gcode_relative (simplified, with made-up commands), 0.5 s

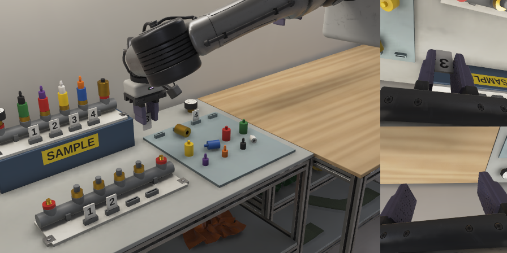R 380 -202 1057, 0 0 -100, 0 100 0, 94. L 424 392 907, 0 0 -100, 16 99 0, 25. Base. Camera -408 1152 1428, 60 -67 -44, -75 -66 -1

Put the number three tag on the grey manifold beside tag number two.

T2 G91 G1 X-63.6 Y94.4 Z-9.6 A0.0 B0.0 C0.0 S0.5
